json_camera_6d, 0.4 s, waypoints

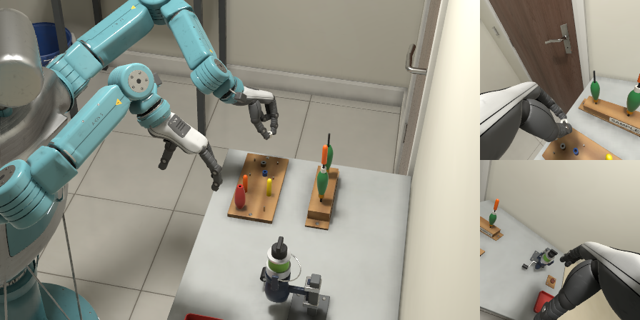R -98 25 1559, -1 75 66, 91 27 -30, 96, tips 15 -12 123, 21 106 124, 4 106 125. L 71 -69 1936, 30 88 38, -69 47 -55, 1, tips 16 -34 125, 16 -57 126, 7 -44 68. Camera 1374, 1 -75 -66
{"right": {"position": [-0.098, 0.025, 1.559], "rotation": [0.404, -0.602, 0.689, 0.915, 0.272, -0.298], "gripper": 0.096, "thumb": [0.015, -0.012, 0.123], "index": [0.021, 0.106, 0.124], "middle": [0.004, 0.106, 0.125]}, "left": {"position": [0.071, -0.069, 1.936], "rotation": [0.659, 0.101, -0.746, -0.692, 0.470, -0.548], "gripper": 0.001, "thumb": [0.016, -0.034, 0.125], "index": [0.016, -0.057, 0.126], "middle": [0.007, -0.044, 0.068]}}

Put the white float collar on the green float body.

{"right": {"position": [-0.098, 0.025, 1.559], "rotation": [0.403, -0.602, 0.689, 0.915, 0.272, -0.298], "gripper": 0.096, "thumb": [0.015, -0.012, 0.123], "index": [0.021, 0.106, 0.124], "middle": [0.004, 0.106, 0.125]}, "left": {"position": [0.159, -0.098, 1.900], "rotation": [0.657, 0.099, -0.747, -0.692, 0.472, -0.546], "gripper": 0.000, "thumb": [0.016, -0.039, 0.123], "index": [0.017, -0.052, 0.125], "middle": [0.006, -0.043, 0.069]}}
